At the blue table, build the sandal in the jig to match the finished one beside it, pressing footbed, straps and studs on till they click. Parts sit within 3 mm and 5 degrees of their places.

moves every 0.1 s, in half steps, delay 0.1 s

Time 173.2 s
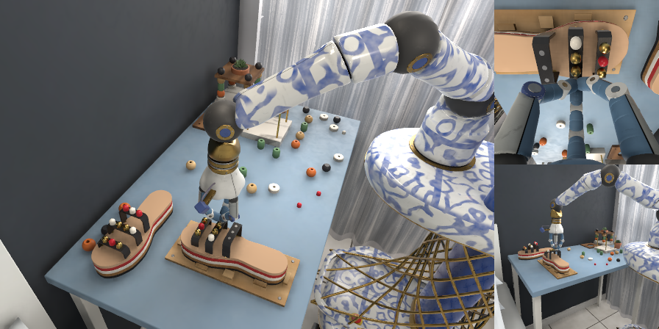C540 R495649381500600500439500579000t500494642i506504644m491504645e567550390

R502498499t500485505i512508503m490507503
Ri510506503m489507504
Rt500497501i504502501m496503501
hold
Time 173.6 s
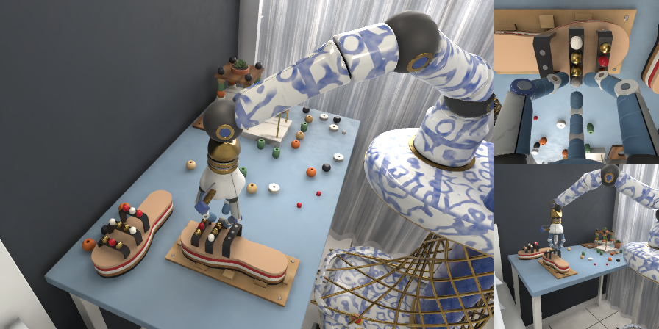C540 R495649381500600500439500579025t500479647i517510646m482510647e567550391

R500498500m501499499
R500486500
R503472503
R519472513
R541484526
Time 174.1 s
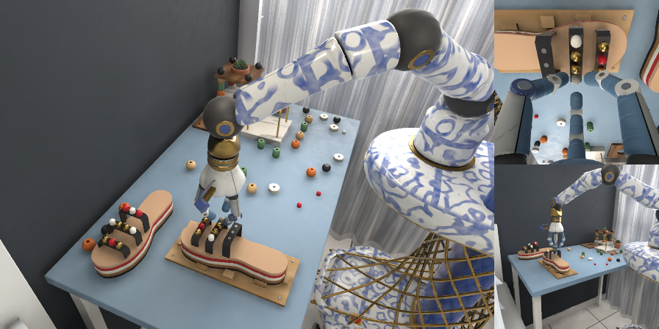C540 R495647381500600500439500579025t500480647i517510646m482510646e568548391

R560506541
R577526552
R585536558500498500500
R588538561
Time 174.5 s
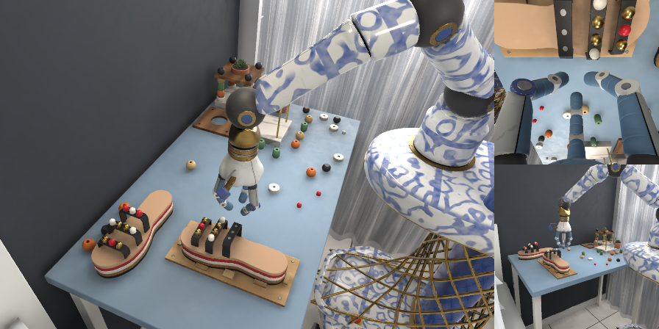C540 R506647388500600500439500579024t500480647i517510646m482510646e574538393

R590538560
R590538560
R588538561501498497500
R588538561
